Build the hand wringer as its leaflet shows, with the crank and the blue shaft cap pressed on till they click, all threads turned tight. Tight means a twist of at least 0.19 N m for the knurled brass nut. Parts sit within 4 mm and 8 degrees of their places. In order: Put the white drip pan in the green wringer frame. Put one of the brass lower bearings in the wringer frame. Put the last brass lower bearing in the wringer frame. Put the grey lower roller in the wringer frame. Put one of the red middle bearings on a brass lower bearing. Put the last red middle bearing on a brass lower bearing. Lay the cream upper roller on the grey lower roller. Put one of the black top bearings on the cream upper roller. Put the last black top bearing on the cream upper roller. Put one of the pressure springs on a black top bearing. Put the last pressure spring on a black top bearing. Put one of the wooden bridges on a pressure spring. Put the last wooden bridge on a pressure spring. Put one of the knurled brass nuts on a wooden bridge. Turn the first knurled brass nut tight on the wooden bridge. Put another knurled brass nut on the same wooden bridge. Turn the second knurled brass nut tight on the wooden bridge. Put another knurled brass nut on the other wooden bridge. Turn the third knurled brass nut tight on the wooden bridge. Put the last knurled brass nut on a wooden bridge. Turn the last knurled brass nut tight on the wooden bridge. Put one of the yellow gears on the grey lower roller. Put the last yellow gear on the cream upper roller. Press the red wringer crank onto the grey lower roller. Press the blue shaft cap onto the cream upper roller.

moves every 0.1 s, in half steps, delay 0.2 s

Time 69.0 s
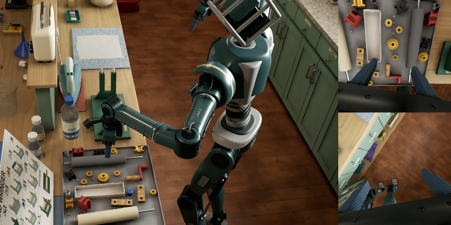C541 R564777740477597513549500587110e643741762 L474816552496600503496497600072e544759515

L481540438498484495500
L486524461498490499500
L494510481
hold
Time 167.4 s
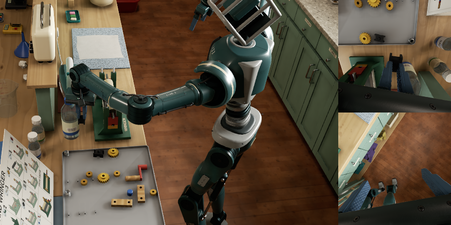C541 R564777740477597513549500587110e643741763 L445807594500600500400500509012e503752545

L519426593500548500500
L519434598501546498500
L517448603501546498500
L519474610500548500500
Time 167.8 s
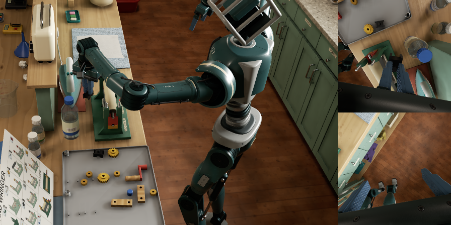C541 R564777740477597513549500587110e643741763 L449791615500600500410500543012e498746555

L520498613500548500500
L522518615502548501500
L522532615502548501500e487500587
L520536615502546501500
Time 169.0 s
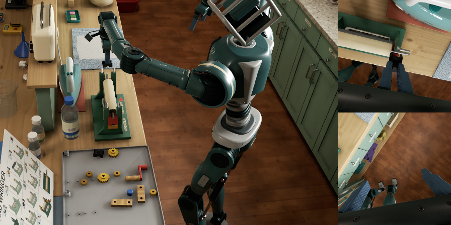C541 R564777740477597513549500587110e643741763 L460799679500600500480500598012e492747609

hold
L501504498500504500500
L500512500500506500500
L500522500500506500500
L502532501502506501500
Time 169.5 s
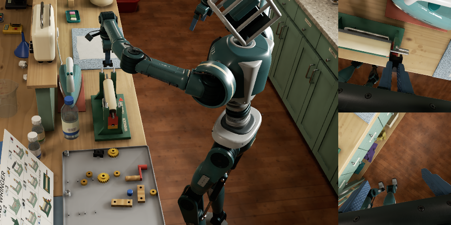C541 R564777740477597513549500587110e643741763 L461800679500600500481500598012e492747610

L502538501
L500538500
L500536500
L500532500
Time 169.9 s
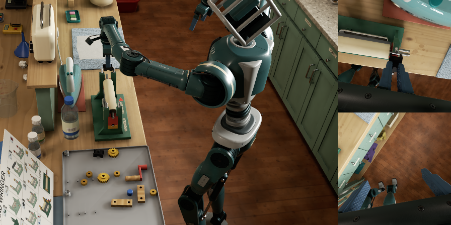C541 R564777740477597513549500587110e643741763 L461806679500600501485499599012e492750609

L500526500
L499520502
hold
hold
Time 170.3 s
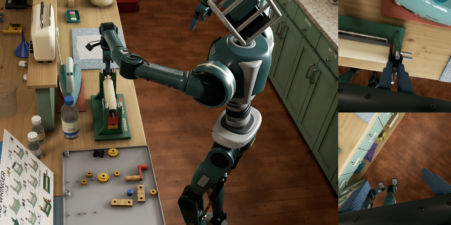C541 R564777740477597513549500587110e643741763 L461813679500600501485499599011e491754609

hold
L499502502
L499506502
L501510503
L501512503
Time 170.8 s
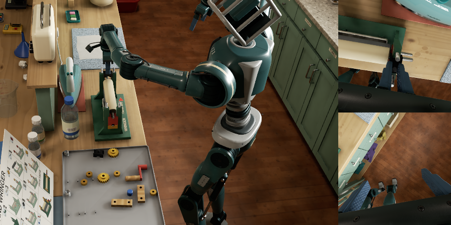C541 R564777740477597513549500587110e643741763 L461814679500600501485499599011e491754609

L501512504
L501512504
L501512504
L501510504
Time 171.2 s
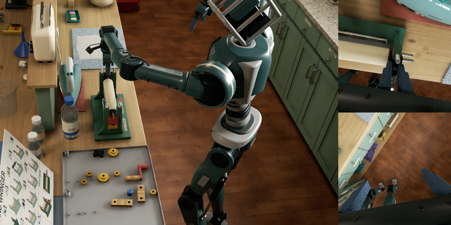C541 R564777740477597513549500587110e643741763 L461817679500600500485500599011e491755610

L501510504
L501512504
L501512504
L501512504
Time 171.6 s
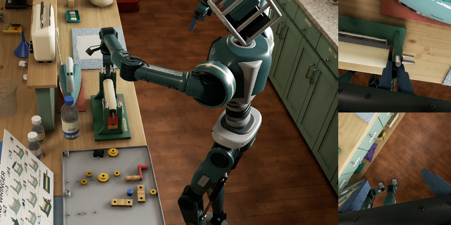C541 R564777740477597513549500587110e643741763 L461819679500600500485500599011e492756610

L500512506
L500510506
L499500502500500500500
hold
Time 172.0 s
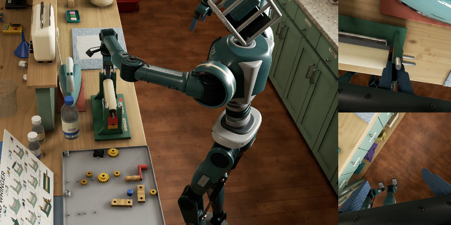C541 R564777740477597513549500587110e643741763 L461821679500600500485500599012e492757610

hold
hold
hold
hold
L501500504502498501510
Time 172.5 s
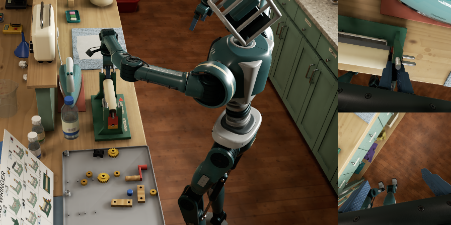C541 R564777740477597513549500587110e643741763 L461820679500600500485500599011e492757610

L501500504502498501506
hold
hold
hold
L500490500
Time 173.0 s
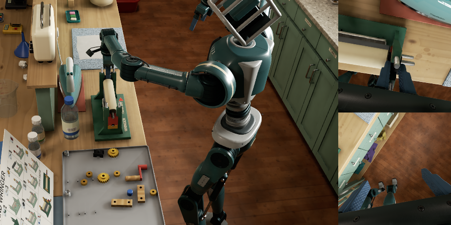C541 R564777740477597513549500587110e643741763 L461820679500600500485500599017e492757611

L500476500
L500452500
L499434496500500500510
L501430479500502500500
L502436458
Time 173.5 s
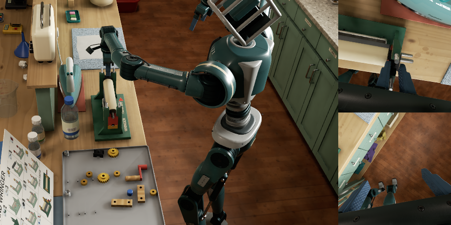C541 R564777740477597513549500587110e643741763 L461815679500600500485500599017e492755610

L499452430500502500500
L499468404500504500500
L500484390500506500500
L502494384500506500500
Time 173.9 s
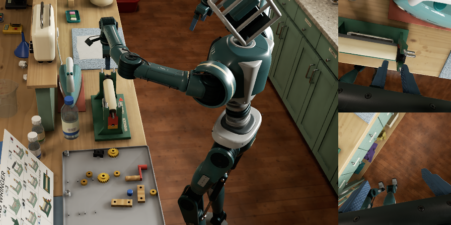C541 R564777741477597512549500587110e643741763 L461802671499600501486499599027e490748600

L501500382
L501502382498504499500
L501502382498506499500
L501502382
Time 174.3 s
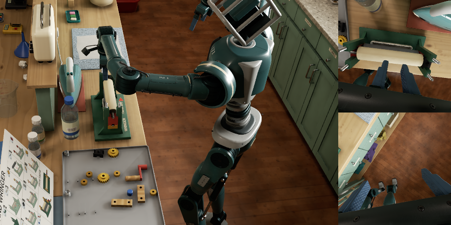C541 R564777740477597512549500587110e643741763 L461800646499600501489499599027e491748576

L501502382501504498500e541506406
L502504384500506500500e548502411
L502514391498506499500e548510421
L500528401498504499500
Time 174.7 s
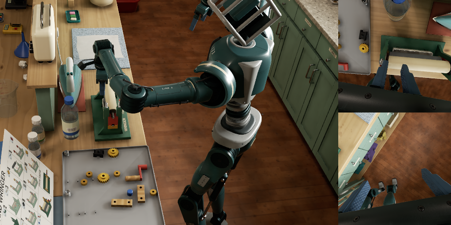C541 R564777740477597512549500587110e643741763 L461800621499600501493499600027e498750554

L501554418499504497500
L500580439501504498500
L499598453500504500500
L498606461500506500500
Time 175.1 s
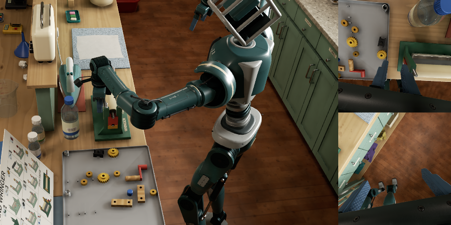C541 R564777740477597513549500587110e643741763 L461806599500600501497499600027e508753539

L499604466
L500598468500504500500
L500574475
L500548483
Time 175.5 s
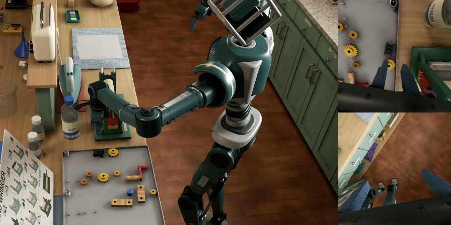C541 R564777740477597513549500587110e643741763 L461829590500600501500499600027e512758535

L499522491
hold
L500500500
hold
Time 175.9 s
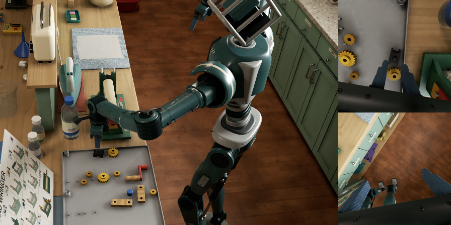C541 R564777740477597513549500587110e643741763 L461840586500600501502499600027e512760535

L500502500500502500500
L499508502
L501518503
L501530503
L500540500
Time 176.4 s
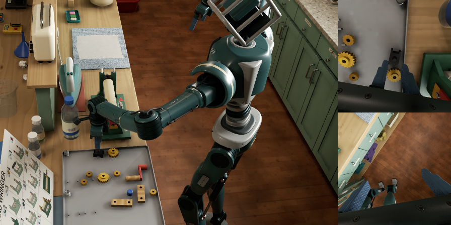C541 R564777740477597513549500587110e643741763 L461841586500600501502499600027e512760535

L500540500e487500513
L499532502e490502511
L497520501499500502500
L500514500
